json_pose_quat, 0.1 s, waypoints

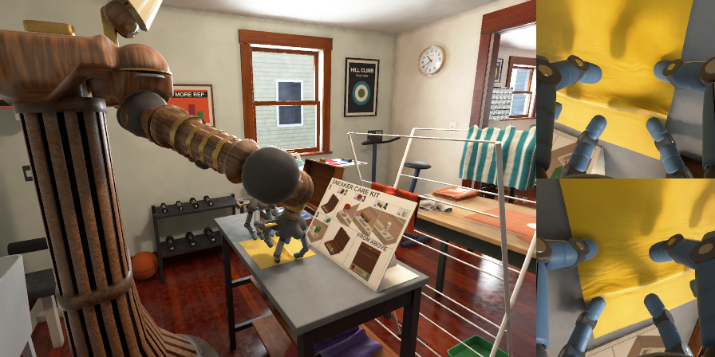R 512 -242 33, 2 39 -92, 77 58 27, 86, tips 0 -56 178, 50 0 179, 0 50 179, -55 2 178. L 524 -90 34, -5 -39 -92, -66 70 -27, 87, tips 0 57 179, 50 0 179, 0 -50 179, -55 -1 179. Base. Camera -6 -1088 539, 47 86 -22, 87 -49 -3
{"right": {"position": [0.512, -0.242, 0.033], "rotation": [0.076, -0.421, -0.884, -0.187], "gripper": 0.086, "thumb": [0.000, -0.056, 0.178], "index": [0.050, 0.000, 0.179], "middle": [0.000, 0.050, 0.179], "ring": [-0.055, 0.002, 0.178]}, "left": {"position": [0.524, -0.090, 0.034], "rotation": [0.092, 0.340, -0.919, 0.180], "gripper": 0.087, "thumb": [0.000, 0.057, 0.179], "index": [0.050, 0.000, 0.179], "middle": [0.000, -0.050, 0.179], "ring": [-0.055, -0.001, 0.179]}, "base": [0.000, 0.000, 0.000]}

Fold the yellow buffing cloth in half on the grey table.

{"right": {"position": [0.514, -0.246, 0.027], "rotation": [0.070, -0.415, -0.886, -0.195], "gripper": 0.074, "thumb": [0.000, -0.051, 0.179], "index": [0.043, 0.000, 0.179], "middle": [0.000, 0.042, 0.179], "ring": [-0.048, 0.000, 0.178]}, "left": {"position": [0.527, -0.087, 0.028], "rotation": [0.084, 0.332, -0.921, 0.183], "gripper": 0.075, "thumb": [0.000, 0.050, 0.178], "index": [0.042, 0.000, 0.179], "middle": [0.000, -0.044, 0.179], "ring": [-0.048, 0.000, 0.178]}}
